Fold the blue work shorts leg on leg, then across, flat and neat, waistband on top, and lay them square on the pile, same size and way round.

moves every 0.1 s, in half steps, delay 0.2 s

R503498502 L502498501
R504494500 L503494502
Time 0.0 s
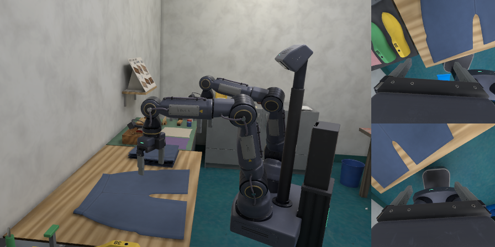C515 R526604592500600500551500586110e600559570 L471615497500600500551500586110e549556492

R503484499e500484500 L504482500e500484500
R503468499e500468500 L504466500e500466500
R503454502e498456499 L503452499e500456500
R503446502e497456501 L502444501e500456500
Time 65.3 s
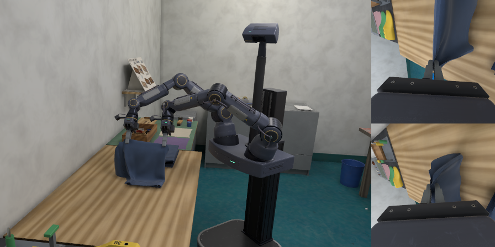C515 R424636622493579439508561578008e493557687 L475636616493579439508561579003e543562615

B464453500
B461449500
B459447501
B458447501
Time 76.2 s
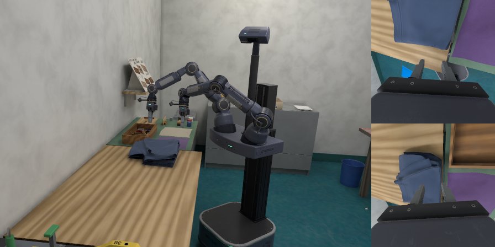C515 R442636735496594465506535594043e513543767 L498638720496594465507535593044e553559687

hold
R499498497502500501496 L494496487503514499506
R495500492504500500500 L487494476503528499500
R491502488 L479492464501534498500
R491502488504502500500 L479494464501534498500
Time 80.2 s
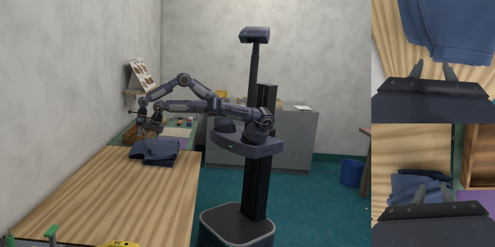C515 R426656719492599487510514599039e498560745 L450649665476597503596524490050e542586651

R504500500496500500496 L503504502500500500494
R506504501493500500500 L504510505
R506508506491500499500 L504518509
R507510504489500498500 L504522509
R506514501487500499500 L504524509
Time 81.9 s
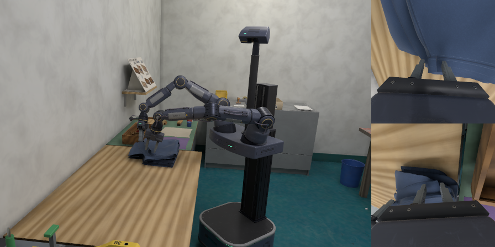C515 R428667719495591458510542590035e493567760 L450664669476597503596524490044e540594652

hold
L504496500500500500496
R502502501
R502504501500500500496 L502498501500500500490
R500506500 L500498500
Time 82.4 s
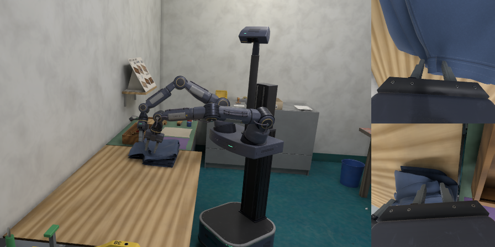C515 R428667719495591458510542590035e493568760 L450665669476597502596524490044e540595652

R500506500500500500491 L500498500500500500492
L498498499
R501506498499500502491 L500500500500500500495
L500498500
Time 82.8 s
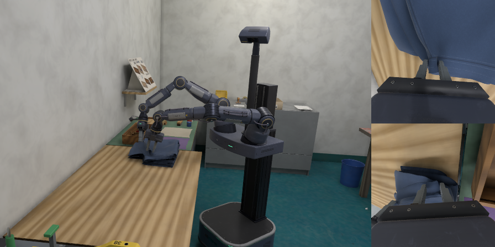C515 R428667719496591458510542590029e493568760 L450664669476597502596524490026e540595653

R502502497499498502494 L501498498500500500493
R502502497 L500498500
R502500497500500500496 L500498500500500500496
hold
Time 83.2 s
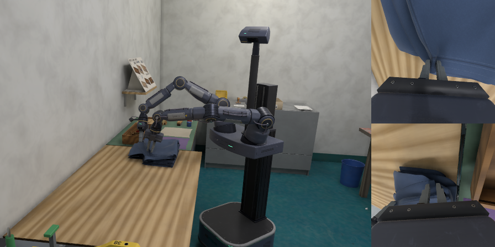C515 R428668720496591458510542590014e492569760 L449665669476597502597524490014e539596654

hold
R504498498
R504498498499500502495 L503498499501500503495
R504498498499500502495 L503498499501500503495
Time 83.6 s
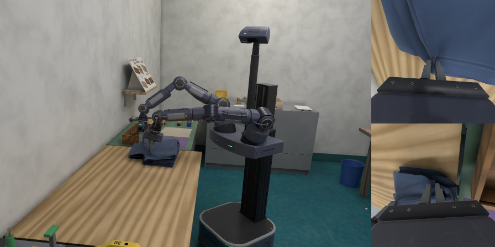C515 R428668720496591458510542590010e492569760 L448665669476597502597524490011e539597655

L503496499500500500500
hold
hold
hold
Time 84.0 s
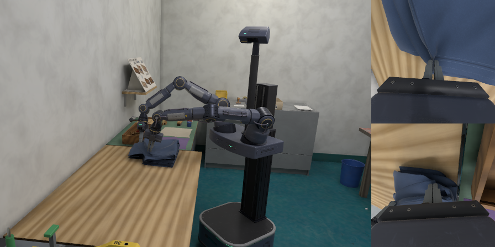C515 R428668719495590458510543590001e492569760 L448664669476597503597524490004e539596654

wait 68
R501492498504500500519
R501486498507500500535
R501482498510500499500
R503484502510500499540
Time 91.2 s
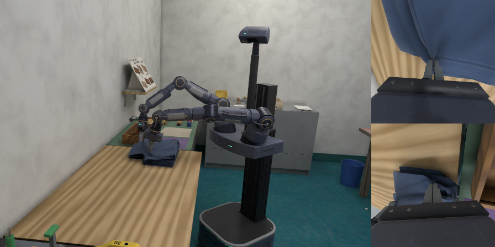C515 R428667719495591459510541591001e493568760 L448665669476597503597524490004e539596655

R505484499513500498500
R504488498514500499500
R502492497515500498500
R504496498515500498500
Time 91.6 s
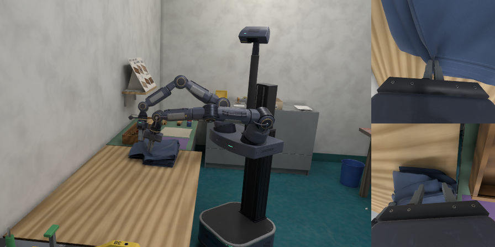C515 R428664719496594467510534594046e494566756 L448664669476597503597524490004e539596655

R503498499515500498500
R504502498514500499500
R502508497514500499500
R503512495514500499500
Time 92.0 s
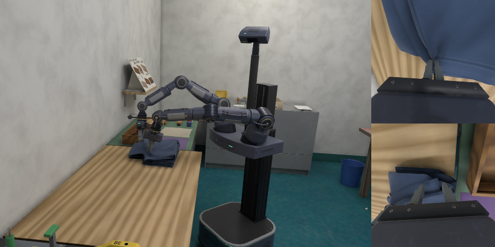C515 R428664719498597477510523597046e494566750 L448665669476597503597524490004e539596655

R503514495513500498500
R502514497512500500500
R502516497510500499500
R504514498509500501500
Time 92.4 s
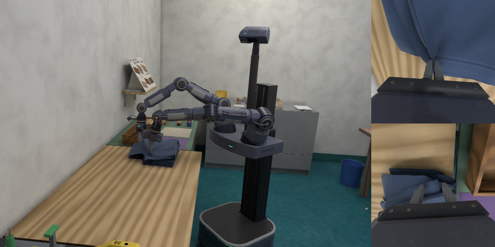C515 R428667718499599486511514598046e494568744 L448665669476597503597524490004e539596655

R503510499
hold
hold
L503500499
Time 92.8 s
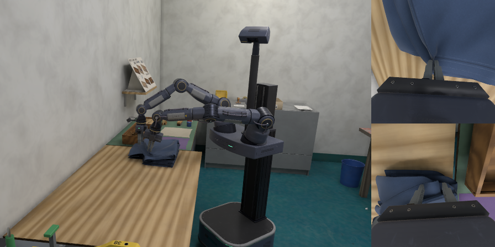C515 R428669718498600491511509599046e494570741 L448664669476597503597524490004e539596655

hold
hold
R504506500
R504508500
R503510499
R503512499
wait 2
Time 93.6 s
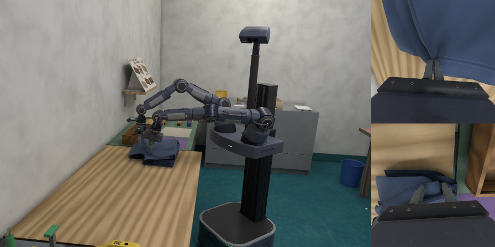C515 R428669718498600491511509599046e494570741 L448665669476597503597524490004e539597655

hold
R504510500503500499500
R504508500507500500500
R503504499510500499500
R503502499508500498493
R504502500505500499500
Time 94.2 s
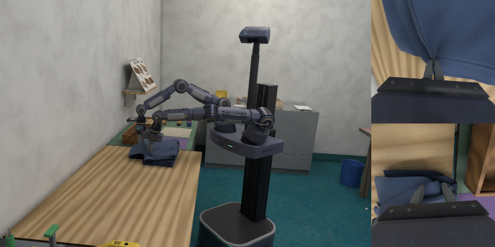C515 R428669718499600494511506599046e494571739 L448665669476597503597524490004e539597655

R504504500503500499493
R503504499502500501500
hold
hold
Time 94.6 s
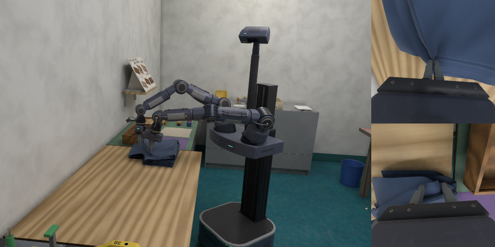C515 R428669717500600497511503599040e494571738 L448665669476597503597524490004e539597655

hold
R505504503502500501493
hold
hold
